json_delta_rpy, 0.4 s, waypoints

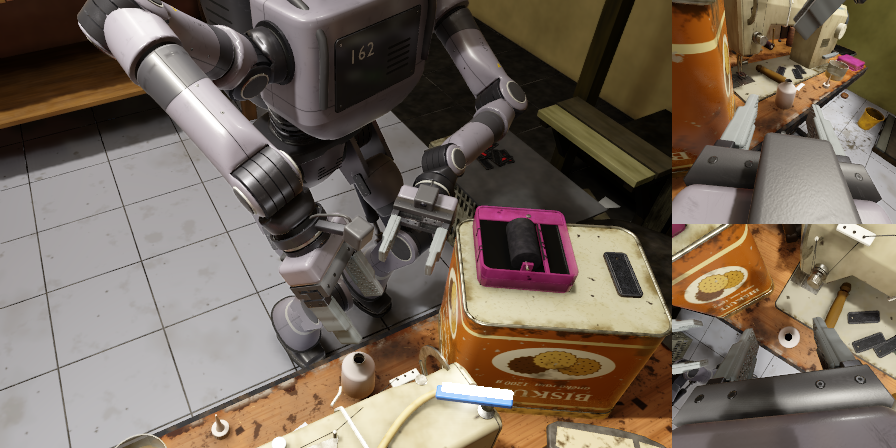R 524 -408 964, 48 23 -84, 43 -90 0, 69. L 465 -249 895, 43 -89 -15, -90 -44 0, 63. Camera 816 -703 1530, -53 47 -71, 67 75 -1

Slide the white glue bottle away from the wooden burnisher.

{"right": {"position": {"x": -2.5, "y": 1.0, "z": -98.5}}, "left": {"position": {"x": -0.8, "y": 0.1, "z": -80.0}}}
